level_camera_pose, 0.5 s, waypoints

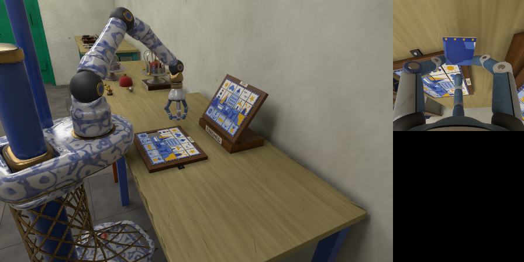R -73 556 1197, 5 97 -23, 95 -12 -30, 47, tips 0 -35 146, 30 20 146, -21 12 144. Base. Camera 626, 2 47 88, 100 -4 0
R482639549505597477595488470047t500500500i500500500m500500500 B500500500

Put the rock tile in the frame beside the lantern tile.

R465638527511595471598484488032t500509498i492488497m499500500
